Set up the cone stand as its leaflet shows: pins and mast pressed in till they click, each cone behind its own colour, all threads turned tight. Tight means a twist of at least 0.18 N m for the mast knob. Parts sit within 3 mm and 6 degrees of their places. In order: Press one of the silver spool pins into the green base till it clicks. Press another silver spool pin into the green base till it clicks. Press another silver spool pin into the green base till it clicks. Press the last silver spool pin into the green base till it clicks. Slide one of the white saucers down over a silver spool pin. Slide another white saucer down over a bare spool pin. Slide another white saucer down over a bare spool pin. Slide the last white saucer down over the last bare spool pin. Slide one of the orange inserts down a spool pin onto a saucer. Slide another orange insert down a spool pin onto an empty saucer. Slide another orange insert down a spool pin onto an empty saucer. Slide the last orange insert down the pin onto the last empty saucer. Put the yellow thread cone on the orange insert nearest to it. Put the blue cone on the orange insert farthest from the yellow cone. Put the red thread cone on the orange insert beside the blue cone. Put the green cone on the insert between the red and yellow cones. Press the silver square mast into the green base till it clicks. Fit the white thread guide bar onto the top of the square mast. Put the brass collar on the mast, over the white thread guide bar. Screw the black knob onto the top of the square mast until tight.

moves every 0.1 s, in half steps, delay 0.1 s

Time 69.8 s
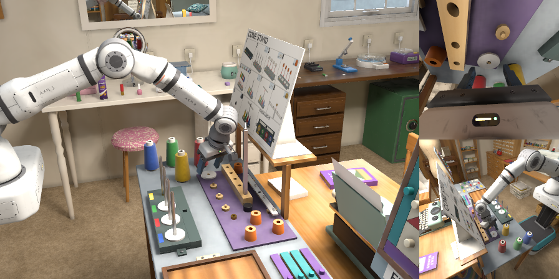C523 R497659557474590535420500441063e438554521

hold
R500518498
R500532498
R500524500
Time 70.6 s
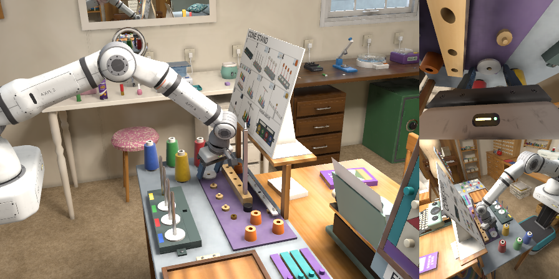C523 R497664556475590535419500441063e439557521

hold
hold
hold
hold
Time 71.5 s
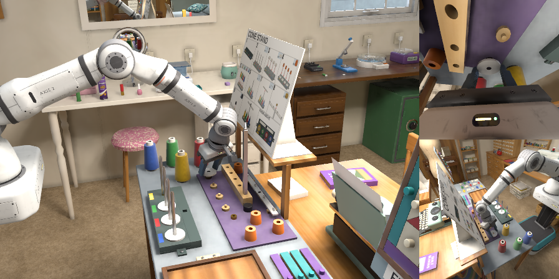C523 R497660557475590535419501441049e438554521

R488440472500470500500
R484446456500464500500
R480454447500462502500
R477458444500462502500
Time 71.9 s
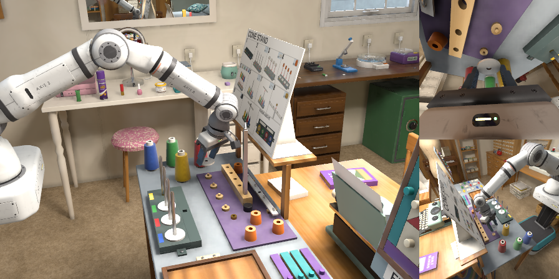C523 R495647551469590530431501427049e435547519

R474462440498462500500
R470462441498462500500
R466462446500462500500
R459462452500462500500
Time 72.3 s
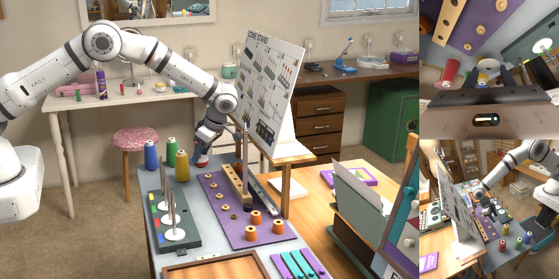C523 R489639538462590520455501411049e432540515

R453460455498462500500
R447460463498462500500
R442462470498462502500
R439464477500462502500
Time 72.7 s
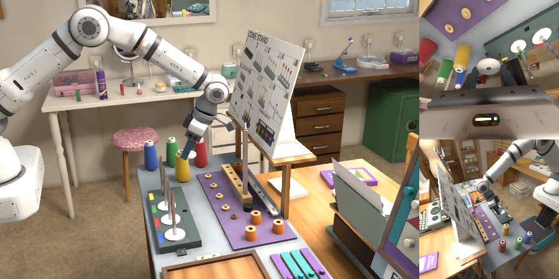C523 R479631529458590508482501402049e425530513

R438468481500462500500
R439478483500464500500
R445488484498468500500
R462506488498476500500
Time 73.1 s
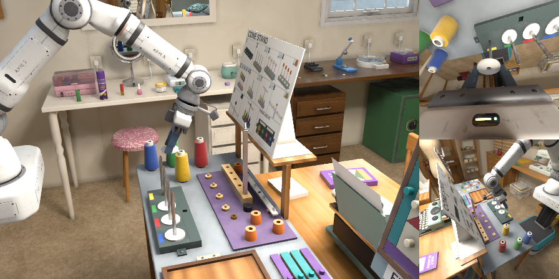C523 R466624524457590496510501401049e416519514

R480518494500484500500
R491516498500492502500
hold
hold
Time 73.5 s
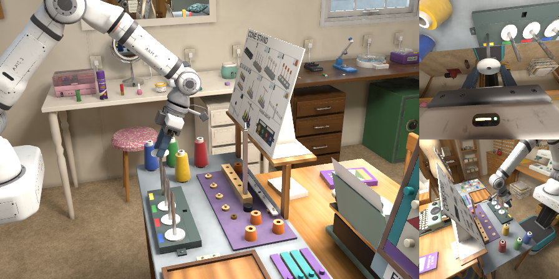C523 R460627523458590490523500403049e413517515

hold
R502510500
R502522500
R500530500
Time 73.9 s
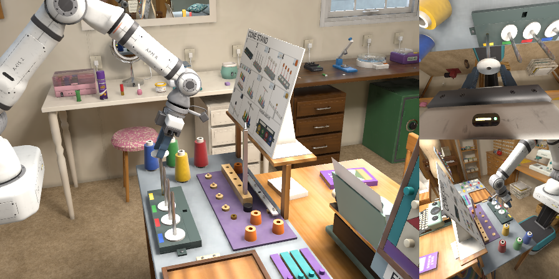C523 R460627523458590490523500403049e414517515

R498536500
R498556500
R500576500
R500590500
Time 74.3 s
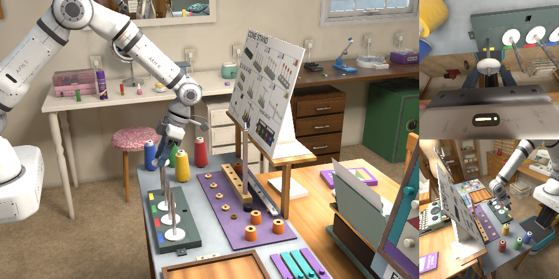C523 R460636523457590490523500403049e418522516

R500590500500498498500
R498578500
R500562500
R500542500
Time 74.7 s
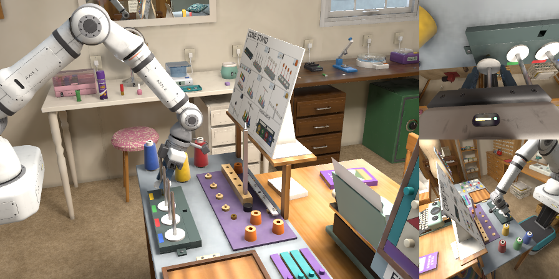C523 R460655523458590489524500403049e426532518

R500526500
R500512500
hold
hold
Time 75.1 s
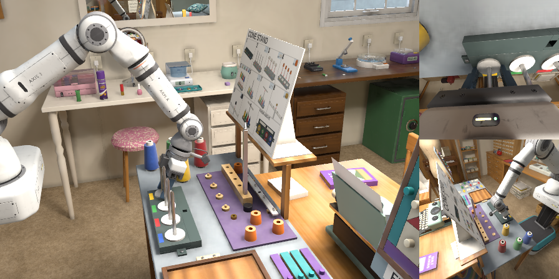C523 R460662523458590490524500403049e429536518

hold
hold
R498500500500500500512
hold
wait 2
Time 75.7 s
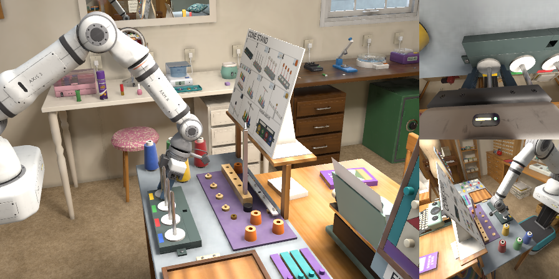C523 R460662523458590490524500403053e429536518

R500498500
R500492500
R502482500
R512472508502500491500
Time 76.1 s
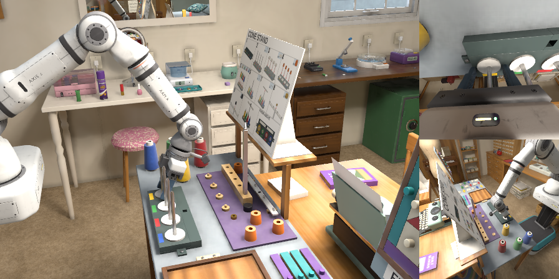C523 R460661523458590490524500403061e429536518

R527466519504500483500
R548468532507500476500
R567476544508500470500
R579484552509500467500
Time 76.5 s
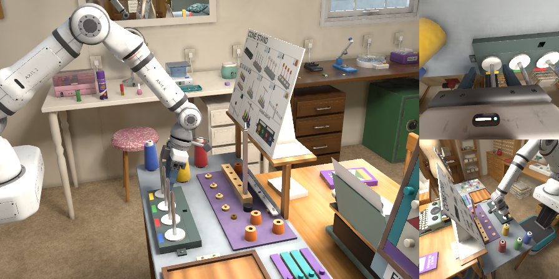C523 R466655527469595492524500403061e425530519

R580488554509500465500
R580492554509500465500
R582492554511500465500
R582494556511500465500
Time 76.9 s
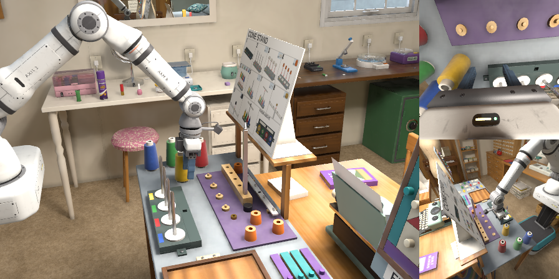C523 R483652538493600498524500403061e423529523

R582494554508500463500
R580494556508500463500
R580496556511500465500
R582498554511500465500
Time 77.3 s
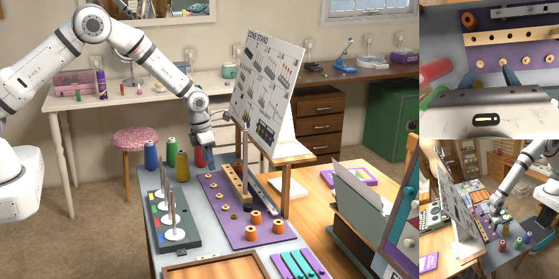C523 R501650550519598504524499403061e424532527

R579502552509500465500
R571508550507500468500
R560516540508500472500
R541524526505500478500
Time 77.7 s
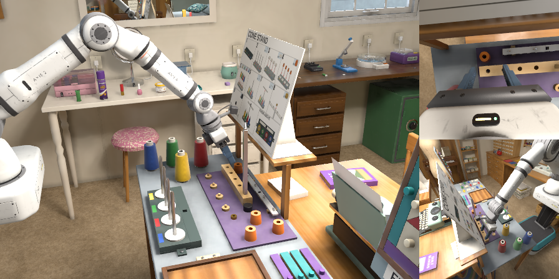C523 R518651561542590510524499403061e427538531

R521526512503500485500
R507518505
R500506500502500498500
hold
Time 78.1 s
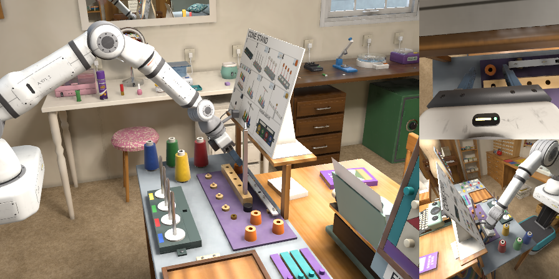C523 R524655565552584512524499403061e429544534

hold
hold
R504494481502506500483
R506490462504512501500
